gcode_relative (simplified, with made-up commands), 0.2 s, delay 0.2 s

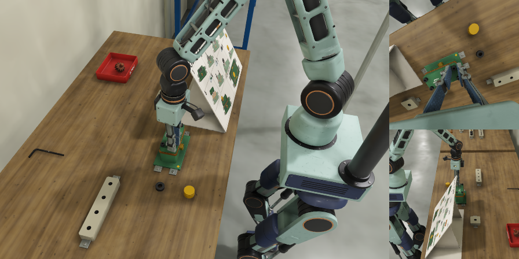R 423 93 102, 1 0 -100, 16 99 0, 19. Base. Camera 254 703 822, 12 -68 -72, -98 -21 3

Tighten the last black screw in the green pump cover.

G91 G1 X0.0 Y0.0 Z0.0 A0.0 B0.0 C0.3 S0.0
